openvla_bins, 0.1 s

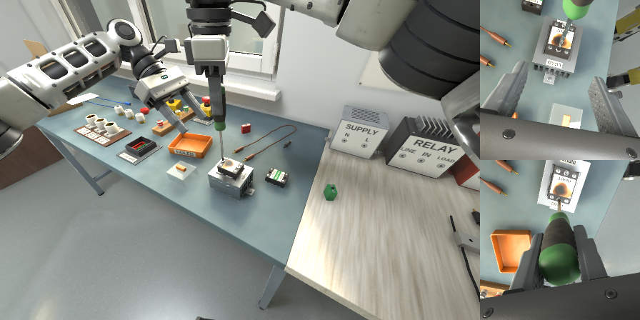R -45 -115 359, 0 74 67, -1 67 -74, 29. L -117 -96 426, 60 75 28, -44 60 -67, 64. Base. Head 6 42. Camera 398, 0 -74 -67

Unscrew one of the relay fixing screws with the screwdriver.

128 128 128 127 95 98 44 128 128 128 128 128 128 148 128 128 128 128 128
